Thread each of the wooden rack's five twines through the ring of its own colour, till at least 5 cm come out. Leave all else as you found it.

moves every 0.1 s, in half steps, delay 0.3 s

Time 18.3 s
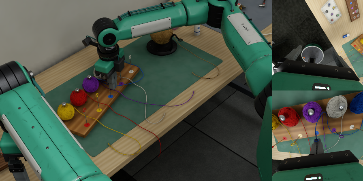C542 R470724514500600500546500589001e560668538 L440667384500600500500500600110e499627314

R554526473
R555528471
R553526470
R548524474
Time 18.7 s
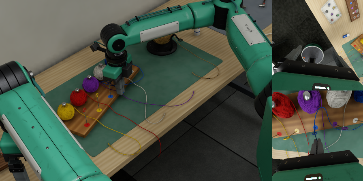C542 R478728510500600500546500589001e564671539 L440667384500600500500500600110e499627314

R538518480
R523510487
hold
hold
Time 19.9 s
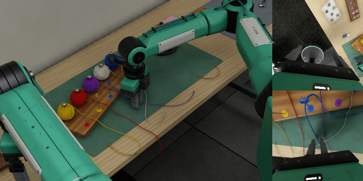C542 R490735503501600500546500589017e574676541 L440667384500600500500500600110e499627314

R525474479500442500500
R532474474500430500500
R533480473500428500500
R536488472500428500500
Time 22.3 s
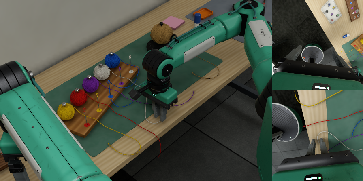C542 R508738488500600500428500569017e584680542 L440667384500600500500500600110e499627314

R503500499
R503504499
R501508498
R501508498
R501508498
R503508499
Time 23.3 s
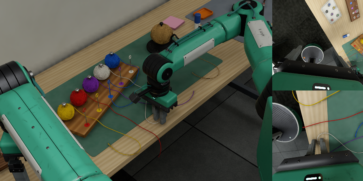C542 R508741488500600500428500569017e583681542 L440667384500600500500500600110e499627314

hold
hold
hold
hold
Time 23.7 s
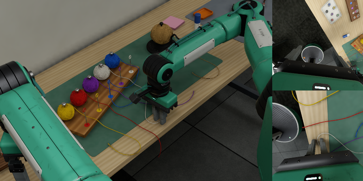C542 R508741488500600500428500569017e583681542 L440667384500600500500500600110e499627314

R503498499500500500491
hold
hold
hold
hold
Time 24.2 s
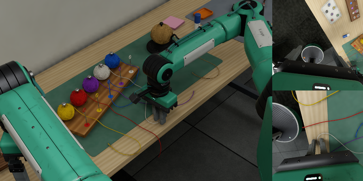C542 R508741488500600500428500569006e583681542 L440667384500600500500500600110e499627314

hold
hold
hold
R502498496500500500497
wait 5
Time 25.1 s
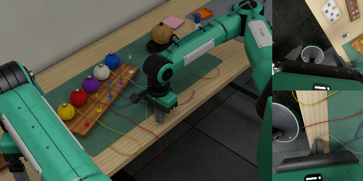C542 R508741488500600500428500569001e583681542 L440667384500600500500500600110e499627314

R494476515502516501500
R485456531502534501500
R480446544500544500500
R478448552500546500500
R471454566500552500500
R465460581502556501500
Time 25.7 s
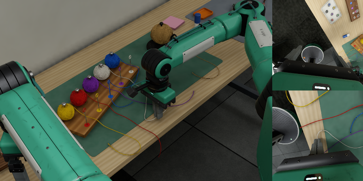C542 R506736492500600500436500577001e584681542 L440667384500600500500500600110e499627314

R464464587503560499500
R463464589501560498500
R463462589502560501500
R464462587502560501500
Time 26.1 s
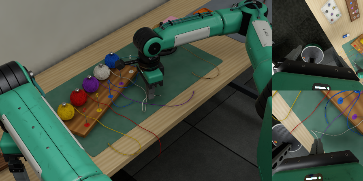C542 R500727506500600500470500595001e585681542 L440667384500600500500500600110e499627314

R467466580502554501500
R466472570502546501500
R456482556503530499500
R442492543503512499500
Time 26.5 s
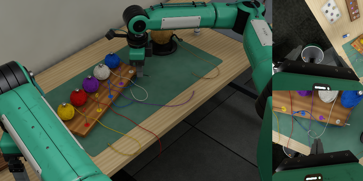C542 R492719526500600499515501599001e582679542 L440667384500600500500500600110e499627314

R425498541e427470487
R414502544e414466482
R406500547e409468475
R406502547e404474468
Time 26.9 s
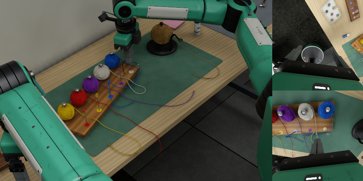C542 R482716539501600499537500593001e574676541 L440667384500600500500500600110e499627314

R410502544
R415502542
R428500536
R444500527
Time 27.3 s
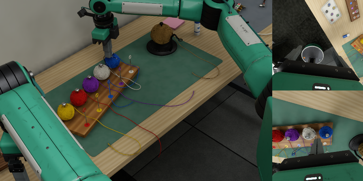C542 R463716549501600499537500593001e555669536 L440667384500600500500500600110e499627314

R467500514
R492498502501498498500
R525496488498494495500
R554496473499492490500
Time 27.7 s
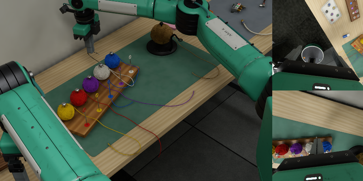C542 R447717558501600499537500593001e535668528 L440667384500600500500500600110e499627314

R577494463496492486500e558498532
R586494456493490483500e560498528
R580494457495490484500
R568494464496492486500
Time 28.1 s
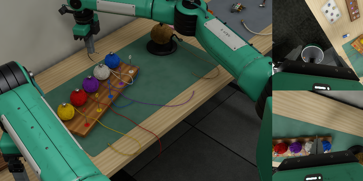C542 R451717556505600499534500594001e538668529 L440667384500600500500500600110e499627314

R557490474
R549486481
R544484486
R537486486
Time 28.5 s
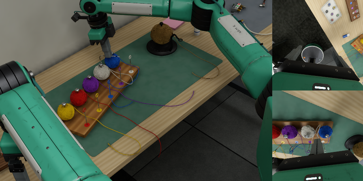C542 R467716548516599496528499596001e551668535 L440667384500600500500500600110e499627314

R524490490
hold
hold
hold
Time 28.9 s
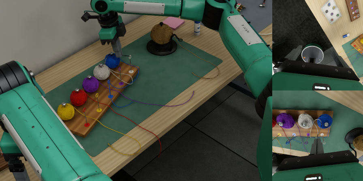C542 R476714545517599496528499596001e560670538 L440667384500600500500500600110e499627314

R490500506501486507500
R476504514502474513500
R477506517502474513500
R483508514501480510500
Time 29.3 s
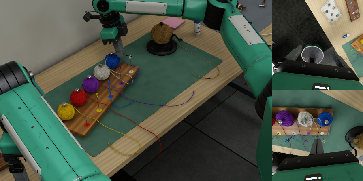C542 R477714544517598495528500596001e560671538 L440667384500600500500500600110e499627314

R493510512501488507500
R501512510
R504508505
R502502501
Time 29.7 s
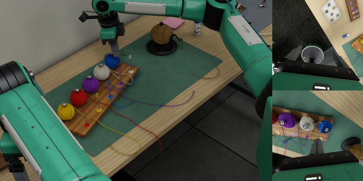C542 R472716548509600499510500600001e560671538 L440667384500600500500500600110e499627314

hold
hold
hold
R509496496
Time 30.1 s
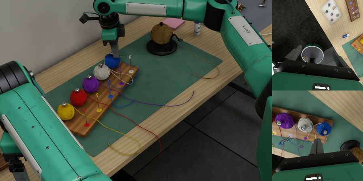C542 R472718549508600499509500600001e560672538 L440667384500600500500500600110e499627314

R515498494
R516498495
R516500495
R520502497500502500500
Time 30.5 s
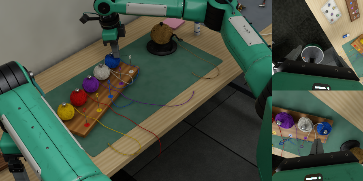C542 R474718549508600499509500600001e562672539 L440667384500600500500500600110e499627314

R525504500501506503500
R524500502505526512500
R521498503508550523500
R519496503509560530500
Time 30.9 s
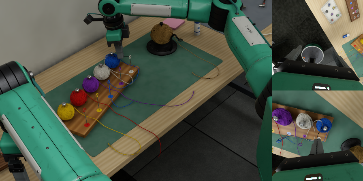C542 R477719549508600499510500600001e564673539 L440667384500600500500500600110e499627314

R516496504510556528500
R511494501507536517500
hold
R501498498
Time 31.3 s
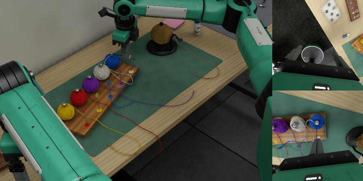C542 R481719550492600505544499590001e576677541 L440667384500600500500500600110e499627314

hold
hold
hold
R501496498500500500526
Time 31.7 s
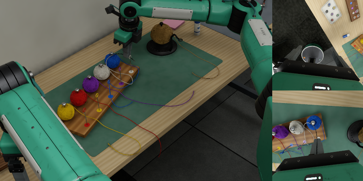C542 R481719550488599508553500585001e580678542 L440667384500600500500500600110e499627314

hold
hold
hold
hold
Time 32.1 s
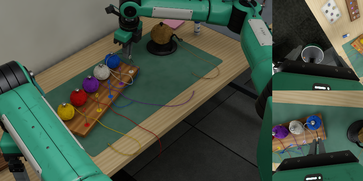C542 R481719550488599508553500585019e580678542 L440667384500600500500500600110e499627314

R513506493496496495500
R526516487493492487500
R531522485491490484500
R529520484491490484500
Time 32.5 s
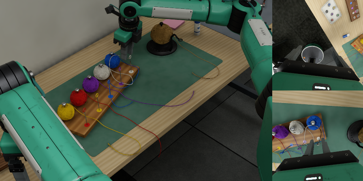C542 R482719550489599507552500585027e580678542 L440667384500600500500500600110e499627314

R520512488493494487500
R510502494
hold
R504498497500500500481
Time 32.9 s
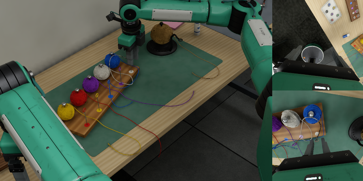C542 R487724547500600500547500588027e580679542 L440667384500600500500500600110e499627314

hold
hold
R501496498
hold
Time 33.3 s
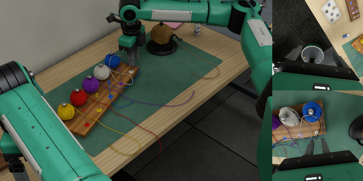C542 R488724547500600500547500589015e580679542 L440667384500600500500500600110e499627314

hold
hold
R501498498500500500497
hold
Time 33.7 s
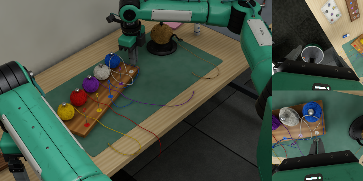C542 R488724547500600500547500589006e580679542 L440667384500600500500500600110e499627314

hold
hold
R504496497
hold
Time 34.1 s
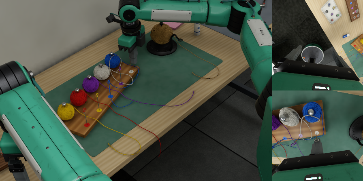C542 R488724547500600500547500589000e580679542 L440667384500600500500500600110e499627314

hold
R503472499500508500540
R504450497500518500500
R503446499502520501500
R499458502502518501500
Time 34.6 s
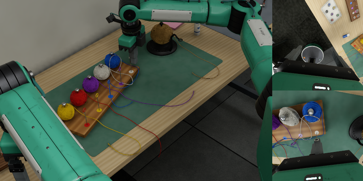C542 R488723547501600500547500588000e580679542 L440667384500600500500500600110e499627314

R483474514500520500500
R469490524500520500500
R462500527500520500500e458480493
R465500526500518500500e461478492
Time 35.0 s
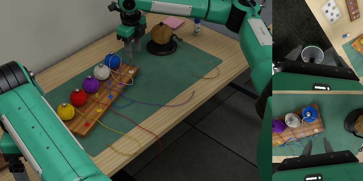C542 R487714548500600500559500581040e579678542 L440667384500600500500500600110e499627314

R480496516502512501500
R495496504
hold
hold
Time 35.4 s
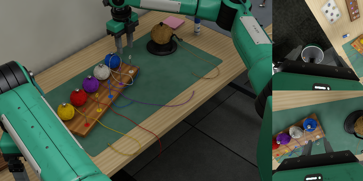C542 R480714554501600499570500571040e571674541 L440667384500600500500500600110e499627314

R495522497500478500490
R490544497500460500500
R492550498500464500500
R496546500499478502500
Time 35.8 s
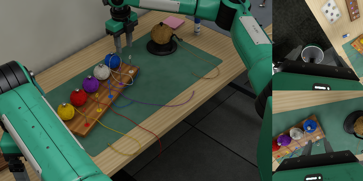C542 R479714554500600500569500572040e570674541 L440667384500600500500500600110e499627314

R498544499499490502500
R501542498500496500500
R502538496
R501530498
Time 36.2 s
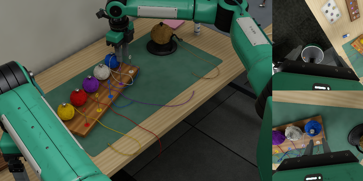C542 R477725554500600500551500586030e569675541 L440667384500600500500500600110e499627314

R503518499
hold
hold
hold
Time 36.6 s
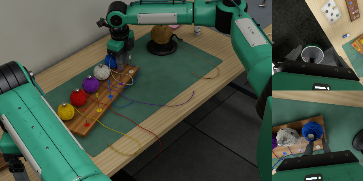C542 R477733554500600500551500586030e569676541 L440667384500600500500500600110e499627314

R501496498500500500478
hold
hold
hold
hold
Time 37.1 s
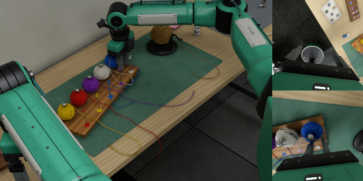C542 R477734554500600500551500586016e569676541 L440667384500600500500500600110e499627314

hold
R502496496502500501497
hold
hold
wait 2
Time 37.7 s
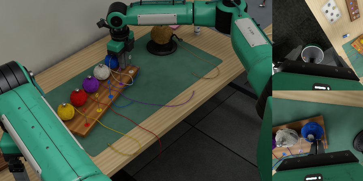C542 R477733554500600500551500586000e569676541 L440667384500600500500500600110e499627314

hold
R502496505505480516518
R503496511510460533500
R507494513513452539500
R504492509512454536500
R502494505508470523500
